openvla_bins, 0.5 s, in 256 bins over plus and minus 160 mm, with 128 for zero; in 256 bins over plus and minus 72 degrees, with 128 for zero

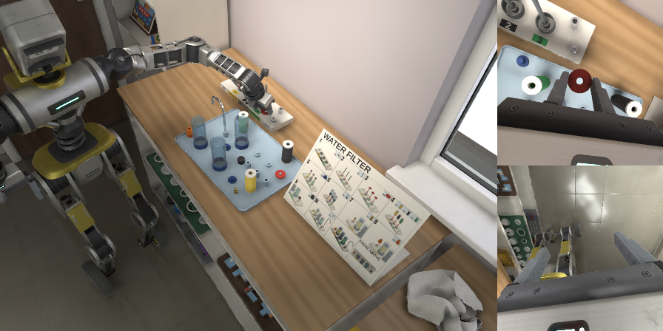R -610 112 993, 0 67 74, -67 55 -50, 110. L 66 -220 1479, 31 35 89, 74 50 -45, 38. Base. Camera 1111, 0 -67 -74

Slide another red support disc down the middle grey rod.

128 128 128 128 128 128 255 117 50 174 128 135 136 66 128 128 128
